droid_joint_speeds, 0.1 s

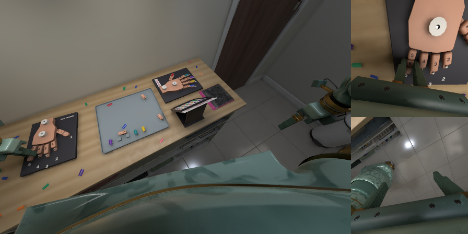R joints -47 56 57 124 115 -123 46, 237 -522 132, 0 0 -100, 0 -100 0, 110. L joints 79 84 -101 85 110 -71 -164, 371 576 33, 0 0 -100, -9 -100 0, 17. Torso joints 329. Base. Camera 134 -13 548, 48 -10 -87, -21 -98 0

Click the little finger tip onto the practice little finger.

[0.00, -0.01, 0.00, 0.00, 0.00, 0.00, -0.01, 0.00, 0.00, 0.00, 0.00, 0.01, -0.01, 0.00, 0.01, 0.86, 0.001, 0.000, 0.000, 0.00]
